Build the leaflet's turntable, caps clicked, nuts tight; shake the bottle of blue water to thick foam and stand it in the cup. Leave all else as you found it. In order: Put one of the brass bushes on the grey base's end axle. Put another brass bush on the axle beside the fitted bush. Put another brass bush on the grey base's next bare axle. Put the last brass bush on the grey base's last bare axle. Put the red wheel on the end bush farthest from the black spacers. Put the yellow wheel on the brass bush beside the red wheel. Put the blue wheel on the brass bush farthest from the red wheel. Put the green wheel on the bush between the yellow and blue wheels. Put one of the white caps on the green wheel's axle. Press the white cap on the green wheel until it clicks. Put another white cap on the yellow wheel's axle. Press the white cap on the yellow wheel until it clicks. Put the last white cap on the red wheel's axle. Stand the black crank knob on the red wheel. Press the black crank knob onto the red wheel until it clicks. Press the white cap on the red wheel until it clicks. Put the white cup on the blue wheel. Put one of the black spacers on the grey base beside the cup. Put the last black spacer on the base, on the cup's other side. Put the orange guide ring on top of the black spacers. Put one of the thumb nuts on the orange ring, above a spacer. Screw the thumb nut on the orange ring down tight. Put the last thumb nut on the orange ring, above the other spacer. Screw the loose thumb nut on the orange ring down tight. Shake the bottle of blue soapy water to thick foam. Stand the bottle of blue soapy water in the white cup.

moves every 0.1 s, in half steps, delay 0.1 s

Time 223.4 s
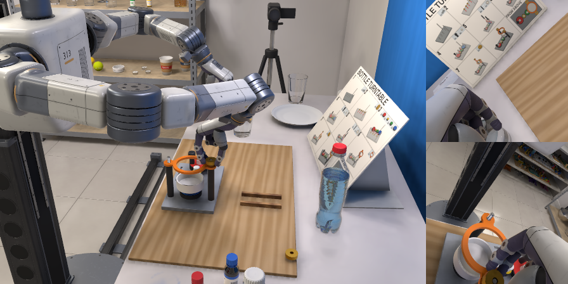C528 R500633486497600496420501560021t514528624i524564626m506565625r490540565l478539559e466573425 L508632581500600500404500529014t515474624i515432626m506457574r491460566l479461559e435580655

R502500499502612499500t504526491i498485495m500489495r500500497
R500498500502586499500r500500497l501500498
R500498500502558499500l500500498e465488458
R500500500500544500500r500500497l500500498
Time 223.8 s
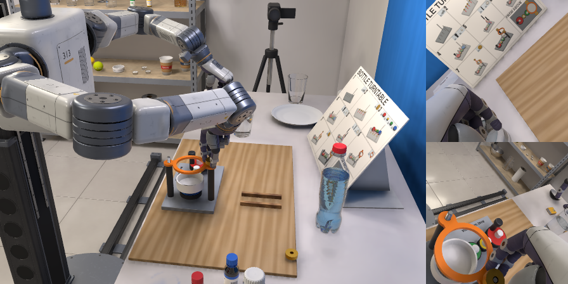C528 R500634486496600498474501597019t514530624i525563626m506565625r490540561l479540555e456572409 L508631581500600500404500529014t515474624i515432626m506457574r491460566l479461559e435580655

R500498500500540500500
R500498500500538500500r500501497l500501498
R500500500500540500500e478478479
R500500500500554500500e476458480
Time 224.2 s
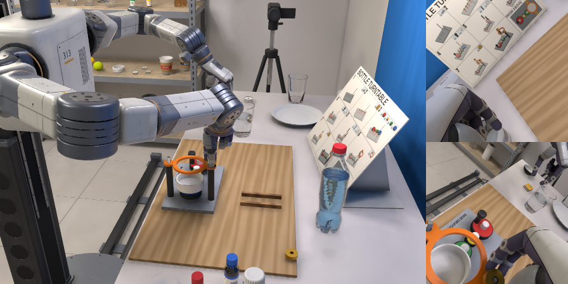C528 R500634486495600499503501600019t514530624i525563626m506565625r490541559l479540553e451570404 L508631581500600500404500528014t515474624i515432626m506457574r491460566l479461559e435580655

R502500499500568500500r500501498l500501498
R502500499500574500500e480430492
R502500499500570500500
R499500498500564500500t504525491r499501499e493440510
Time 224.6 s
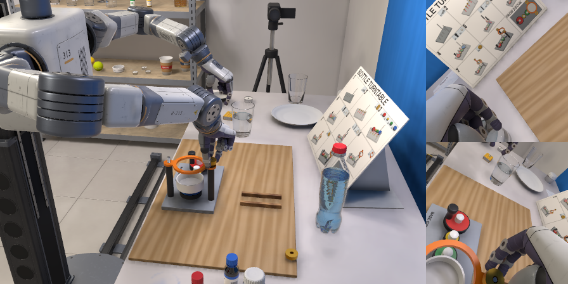C528 R500634486496600501547501588019t515530624i525563626m506565625r490542556l478541551e447560401 L508631581500600500404500529014t515474624i515432626m506457574r491460566l479461559e435580655

R499500498500560500500e494478502
R499500498500558500500e496518491
R499502498500568500500e501558484
R500500500500582500500e510582490
